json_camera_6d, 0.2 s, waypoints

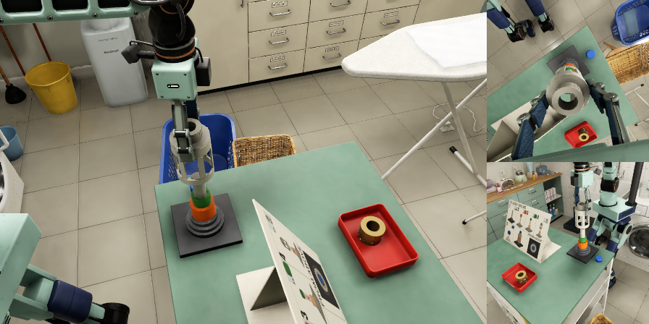R -102 -47 735, 2 68 73, 5 -73 68, 75. Camera 1652, -2 -69 -73
{"arm": {"position": [-0.102, -0.047, 0.735], "rotation": [-0.998, -0.024, 0.050, 0.052, -0.729, 0.682], "gripper": 0.075}}

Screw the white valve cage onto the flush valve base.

{"arm": {"position": [-0.101, -0.046, 0.742], "rotation": [-1.000, 0.000, 0.027, 0.019, -0.730, 0.683], "gripper": 0.062}}
